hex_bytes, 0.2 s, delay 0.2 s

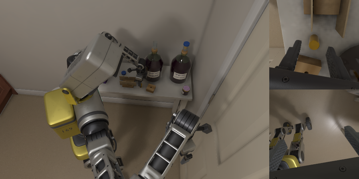R 140 709 241, 0 100 0, 37 0 -93, 110. L 23 1164 901, 0 100 0, 33 0 94, 48. Camera 1221, -2 81 58, 100 2 0

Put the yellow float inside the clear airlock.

8008008008008008000007FC7F88158008008008FF
